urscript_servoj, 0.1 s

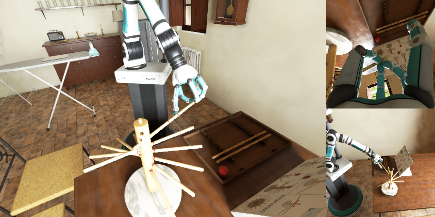R joints -42 14 114 26 23 -43, 473 426 265, 26 46 -85, 39 76 53, 5, tips 0 -10 131, 90 -29 145, 6 9 132, -6 9 132, -89 -29 145. Torso joints 653. Base. Camera 1008 452 589, -80 -24 -55, -24 97 -7
servoj([-0.7264, 0.2501, 1.9967, 0.4583, 0.4007, -0.7466])
rq_move(246)
set_thumb([0.000, -0.010, 0.131])
set_index([0.090, -0.029, 0.145])
set_middle([0.006, 0.009, 0.132])
set_ring([-0.006, 0.009, 0.132])
set_little([-0.089, -0.029, 0.145])
set_torso([0.653])
set_base([0.000, 0.000, 0.0000])

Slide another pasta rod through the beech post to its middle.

servoj([-0.6637, 0.2799, 1.9552, 0.5016, 0.4313, -0.8383])
rq_move(255)
set_thumb([0.000, 0.004, 0.120])
set_index([0.089, -0.029, 0.145])
set_middle([0.001, -0.003, 0.123])
set_ring([0.004, -0.007, 0.111])
set_little([-0.090, -0.029, 0.145])
